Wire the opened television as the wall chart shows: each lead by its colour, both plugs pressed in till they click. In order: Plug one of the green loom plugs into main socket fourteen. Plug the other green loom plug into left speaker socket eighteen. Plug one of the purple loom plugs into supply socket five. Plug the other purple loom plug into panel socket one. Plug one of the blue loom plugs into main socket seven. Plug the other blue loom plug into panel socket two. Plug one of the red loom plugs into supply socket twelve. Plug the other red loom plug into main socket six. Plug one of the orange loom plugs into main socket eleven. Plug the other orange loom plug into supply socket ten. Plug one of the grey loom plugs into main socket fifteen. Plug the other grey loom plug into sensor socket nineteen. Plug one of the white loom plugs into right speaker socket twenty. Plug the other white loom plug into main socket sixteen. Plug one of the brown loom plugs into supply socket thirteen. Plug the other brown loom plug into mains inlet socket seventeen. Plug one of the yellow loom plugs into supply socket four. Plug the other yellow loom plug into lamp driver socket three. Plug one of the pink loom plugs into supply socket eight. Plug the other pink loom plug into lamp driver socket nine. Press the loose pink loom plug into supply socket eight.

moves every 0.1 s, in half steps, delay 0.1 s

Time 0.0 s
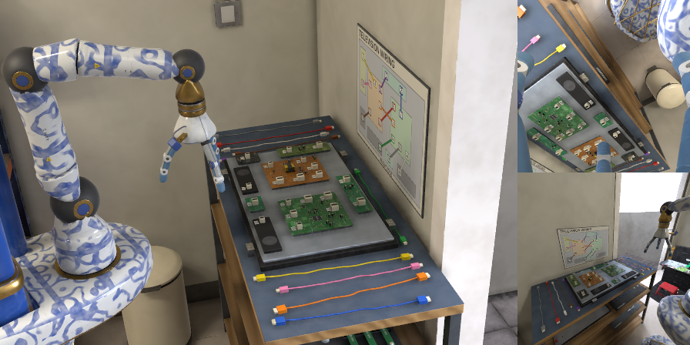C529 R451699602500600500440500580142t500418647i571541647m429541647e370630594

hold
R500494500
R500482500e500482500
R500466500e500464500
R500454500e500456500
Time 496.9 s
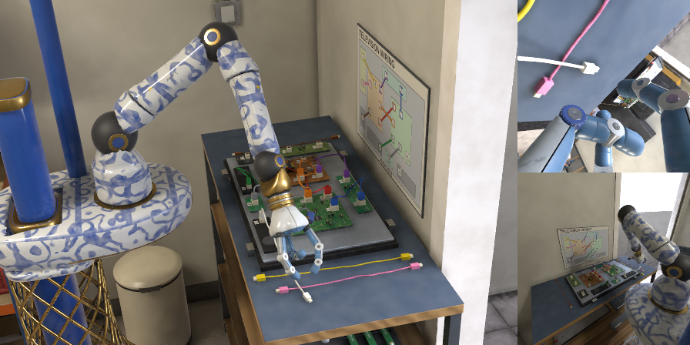C529 R506753575525578442533437430036t500528603i522512647m478512647e464645662

hold
hold
hold
hold
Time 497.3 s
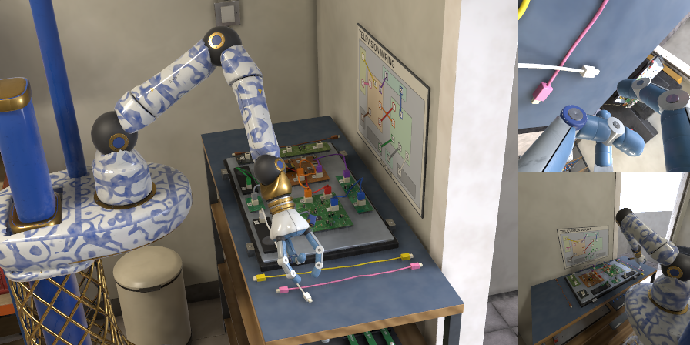C529 R506754575525577442532437430036t500528603i522512647m478512647e466648663

R500502500
hold
hold
hold
R499510501503500500500
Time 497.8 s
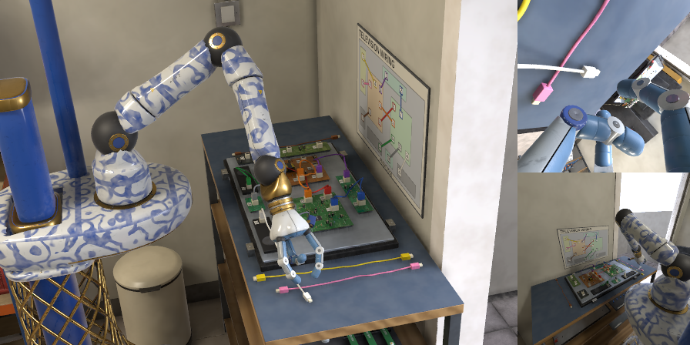C529 R506755575525577442532437430036t500528603i522512647m478512647e466648663

R499522501
R499534499503500500500
R499540499506500500500
R499538499
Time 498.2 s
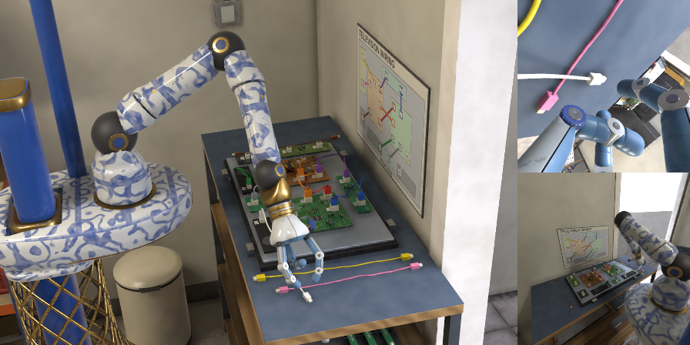C529 R505759575525578443532438428036t500528603i522512647m478512647e468652664

R499530499503500500500
R501520501
R500510500
R500504500
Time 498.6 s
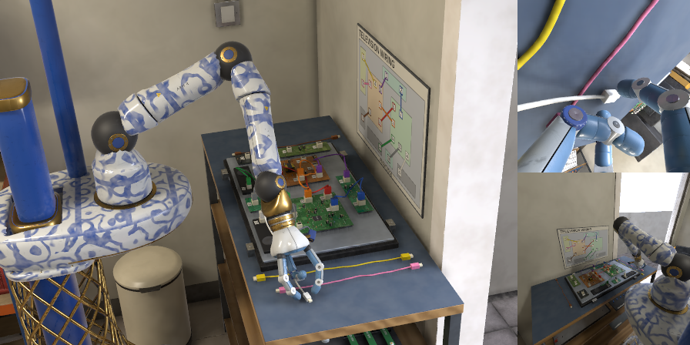C529 R505766575525580445531440427036t500528603i522512647m478512647e471658663

hold
hold
Ri492496500m509495500
Ri492496501m508496501
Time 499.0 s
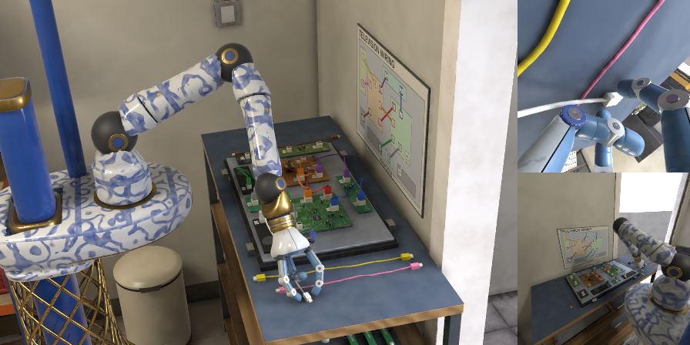C529 R505767575525580445532440427034t500528603i521511647m479511647e472659663

Ri492496501m508496501
Ri490495500m509495500
Rm509495500
Ri490494499m509494499
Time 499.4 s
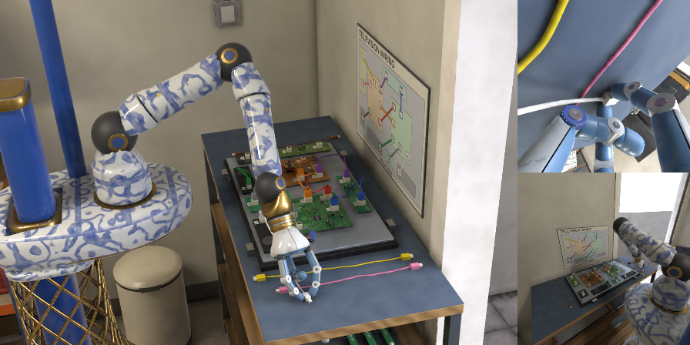C529 R505766575525580445531439427023t500528603i513508649m487508649e471658664

Ri489492497m511492497
Ri489493496m510493496
hold
hold
